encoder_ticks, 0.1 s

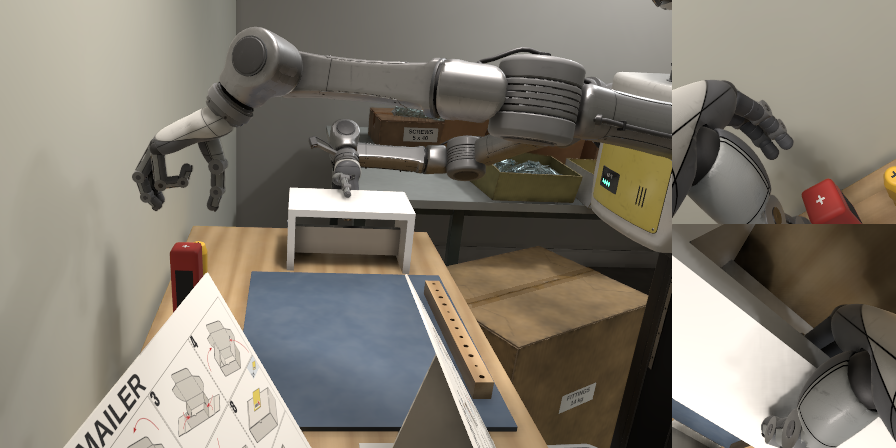R joints 27 53 -11 66 -73 95 -91, 597 -333 136, 0 100 0, -1 0 -100, 24, tips 15 31 133, 24 71 135, 6 71 135, -12 72 131. L joints 97 35 -86 49 89 -54 36, 906 159 302, 1 -8 -100, -100 7 -2, 62, tips 12 -12 134, 26 -90 135, 7 -90 136, -11 -43 71. Torso joints 682. Base. Camera 805 1023 590, -13 -93 -35, -99 12 6
2351,2647,1918,2803,1217,3131,1015,24,15,31,133,24,71,135,6,71,135,-12,72,131,3148,2443,1064,2603,3059,1432,2452,62,12,-12,134,26,-90,135,7,-90,136,-11,-43,71,682,0,0,2048

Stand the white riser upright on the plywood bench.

2353,2652,1919,2793,1220,3137,1007,42,14,21,133,24,80,135,6,78,135,-12,82,132,3150,2442,1066,2599,3060,1429,2449,62,12,-12,135,26,-90,135,7,-90,136,-11,-43,71,682,0,0,2048
